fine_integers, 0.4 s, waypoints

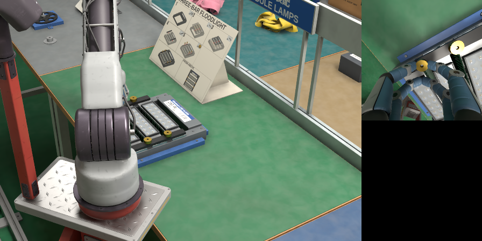R 754 280 74, 0 0 -100, 45 -89 0, 17, tips 18 -16 146, 18 17 146, -18 5 142, -18 -6 142. Base. Camera -666 -590 1128, 76 33 -56, 40 -92 0
75369,28008,7449,-30543,-7337,57,1722,1764,-1593,14645,1842,1730,14628,-1843,528,14218,-1843,-578,14232,0,0,0

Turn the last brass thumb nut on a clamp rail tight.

75433,29770,7450,-30380,7930,45,272,1813,92,13914,1842,-692,13550,-1842,-577,13612,-1842,562,13627,1,1,-1
